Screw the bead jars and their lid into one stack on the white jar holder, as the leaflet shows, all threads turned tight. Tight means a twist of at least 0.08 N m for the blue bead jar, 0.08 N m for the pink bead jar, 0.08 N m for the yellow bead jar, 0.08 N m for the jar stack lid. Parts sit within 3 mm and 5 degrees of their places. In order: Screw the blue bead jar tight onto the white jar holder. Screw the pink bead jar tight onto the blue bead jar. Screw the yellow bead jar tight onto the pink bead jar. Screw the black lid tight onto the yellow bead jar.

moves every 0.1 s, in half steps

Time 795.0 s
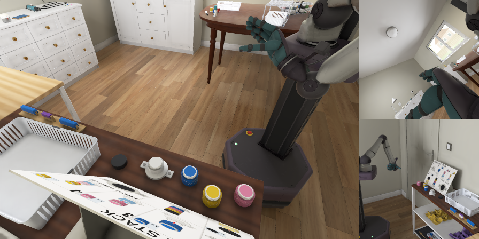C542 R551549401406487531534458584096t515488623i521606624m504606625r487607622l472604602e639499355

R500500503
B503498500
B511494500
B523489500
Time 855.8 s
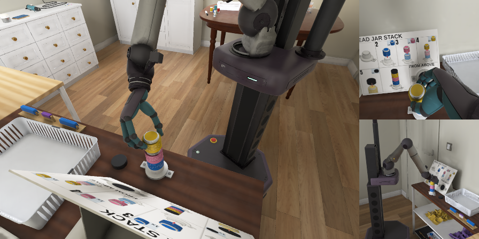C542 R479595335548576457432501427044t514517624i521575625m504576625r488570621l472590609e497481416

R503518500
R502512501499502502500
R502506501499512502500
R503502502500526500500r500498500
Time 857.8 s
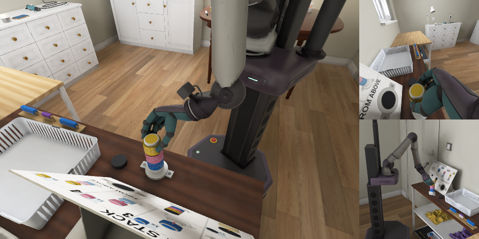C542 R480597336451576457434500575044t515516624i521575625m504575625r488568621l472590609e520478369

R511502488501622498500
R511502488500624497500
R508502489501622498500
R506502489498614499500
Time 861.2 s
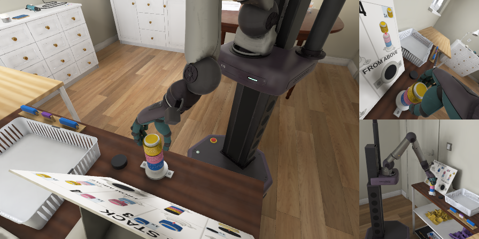C542 R480598334498600492402500520059t515510625i521583625m504584625r488584622l472587609e512474385

R500498500516350502500
R503500502508348503500e481486588
R506500505504346501500
R507500508503346500500
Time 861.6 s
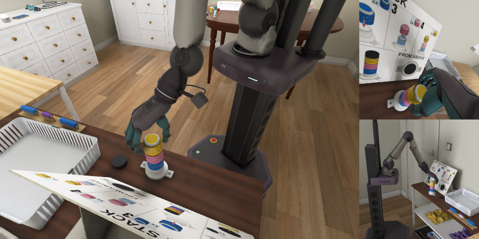C542 R480598334500600499418500443059t515510625i521583625m504584625r488584622l472587609e511471397

R504500508500346500500
R501498508500346500500
R497498508497348500500e414578601
R494498508497348500500
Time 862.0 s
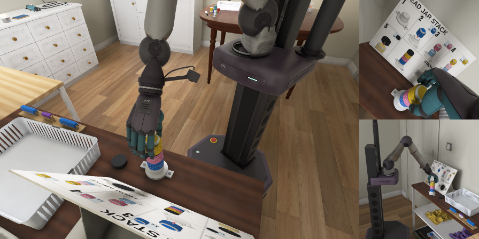C542 R481598334500600501477501403059t515510625i521583625m504584625r488584622l472587609e499478415

R494498505497348500500
R495498504498346499500
R496498502498346499500
R496500502498348499500
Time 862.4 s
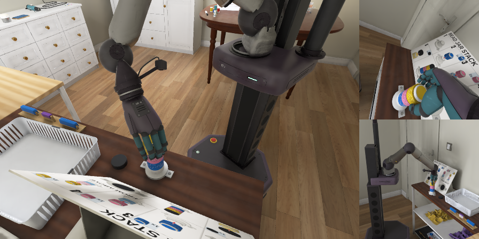C542 R481598335499600500564501423059t515510625i521583625m504584625r488584622l472587609e488491416

R497500500501348498500
R497500500501348498500
R498498499501348498500
R500498497501348498500
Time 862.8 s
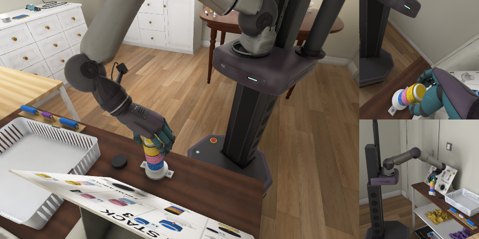C542 R480598335500600499600500494059t515510625i521583625m504584625r488584622l472587609e482502404

R502498497500348500500
R502498497502350501500
R502500497502358501500
R502500497502384501500
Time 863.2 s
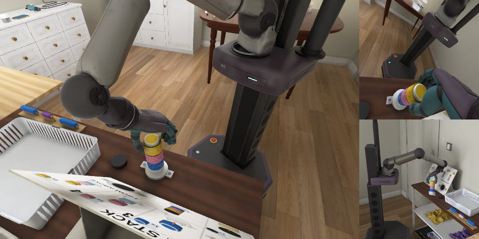C542 R480598335500600499574501567059t515510625i521583625m504584625r488584622l472587609e484506389

R502500497502414501500
R502498497500448500500
hold
hold
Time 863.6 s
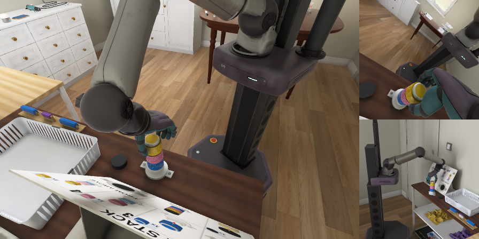C542 R480598335500600500544500590059t515510625i521583625m504584625r488584622l472587609e486504384

hold
hold
hold
Rt500504500i500495500m500495500r500495500l500494500
R499500502
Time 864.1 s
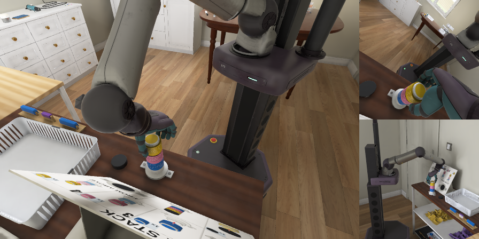C542 R481598335500600500543500590057t515510625i521582625m504583625r488583622l473585609e487504384

R499500502500502500500i500495500m500495500r500495500l500495500
Rt500504500i500495500m500495500r500495500l500495500
R500500503t500504500i500495500m500495500r500495500l500494500
R500500503500502500500t500504500i501500500m500495500r500495500l500495500
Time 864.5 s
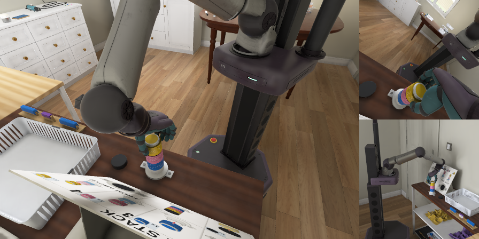C542 R480598335500600500543500590047t515515625i521577626m504576625r488576622l472577609e486505384

Rt500500499i500499500m500499500r500495500l500496500
R502500501500504500500t500507499i500496500
R502500501500518500500t501514498i500492499m500497499
R502500501500536500500t501518497i500490498m500495498
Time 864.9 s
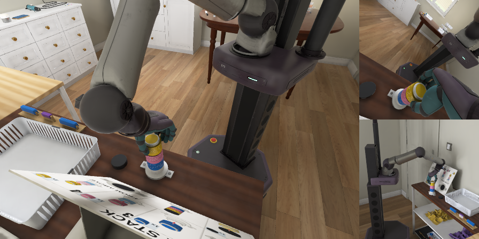C542 R480598335500600500546500589045t515517624i521577626m504576625r488571622l472573609e486505384

R500500503500570500500t501516497
R500498503500600500500t502517497i499489498m500494499r500498500l500498500
R500498503500626500500
R500498503500642500500
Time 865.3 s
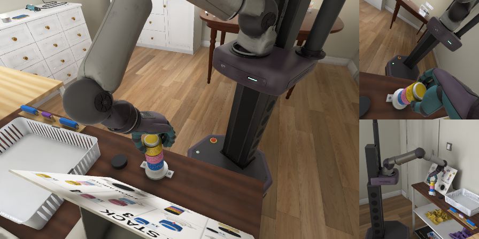C542 R480598335500600500579500561043t515517624i521576625m504574625r488570622l472572609e484506389

R500498503500650500500t502518497
R502498504498652499500e494470608
R502498504498654499500
R503498502498654499500
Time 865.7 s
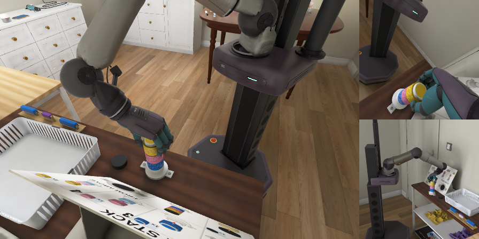C542 R480599335499600500599501486043t515517624i521576625m504574625r488569622l472571609e483501404

R503498502500654497500
R503498502500654497500
R504500501498654499500
R506500502498654499500
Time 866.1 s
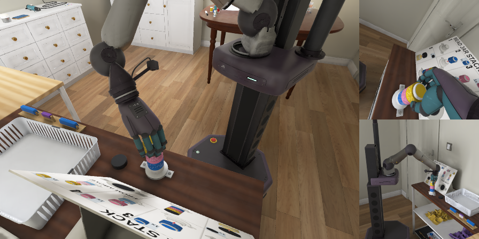C542 R480599335500600501558500418043t515517624i521576625m504574625r488569622l472571609e489491417

R506500502498654499500
R506500502500654500500
R506500502500652500500
R506500502500648503500e581428396
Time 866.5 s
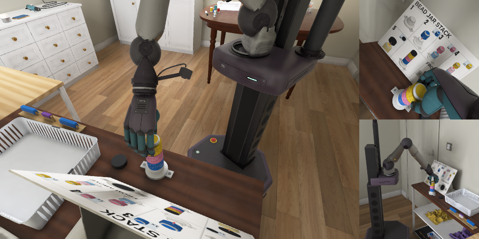C542 R480599335501600500480501402043t513516624i521575625m504574625r488569622l472571609e499478415

R505500504500622503500
R505500504500592503500t506519497
R505500504500568503500
R506500502502556501500
